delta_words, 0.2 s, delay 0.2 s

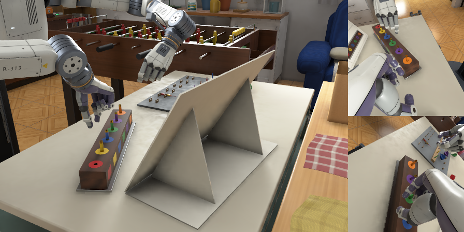R -214 355 799, 0 100 0, 30 0 95, 10, tips 15 29 124, 15 64 125, 6 43 74, -10 40 66, -22 39 60. L -103 323 1051, -44 88 16, 30 -3 95, 26, tips 16 -19 107, 16 -76 108, 6 -44 74, -10 -40 66, -22 -39 60. Base. Camera 448, 0 40 92, 100 0 0

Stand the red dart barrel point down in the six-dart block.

R right 0 close 1t500500500i500500500m500500499r500500500l500500500 L right 33 down 36 away 89 tipnear 6 cw 5 tipright 13 close 7t501494498i501507499m500500497r500500497l500500498 B500500500
